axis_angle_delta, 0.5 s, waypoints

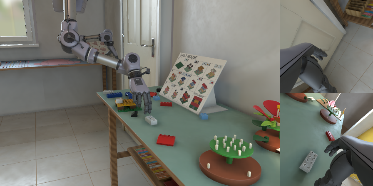R 359 -587 72, 0 0 -100, 25 -97 0, 76, tips 15 1 124, 25 92 126, 5 92 125, -11 40 66, -27 38 59. L 218 358 152, -47 26 -85, -88 -3 48, 96, tips 15 12 123, 26 -105 124, 5 -106 125, -16 -106 122, -39 -101 104. Base. Camera 203 -1639 428, 13 96 -26, 99 -13 0

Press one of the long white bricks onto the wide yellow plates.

right position: 3.6 -0.5 -3.4; rotation: -0.09 0.02 1.00 0.1; gripper: 7.6; thumb: 0.0 0.0 0.0; index: 0.0 0.1 0.0; middle: 0.0 0.0 0.0; ring: 0.0 0.0 0.0; little: 0.0 0.0 0.0
left position: 0.0 0.0 0.0; rotation: -0.76 0.65 0.03 0.1; little: 0.0 -0.1 -0.1
base: 0.0 0.0 0.0
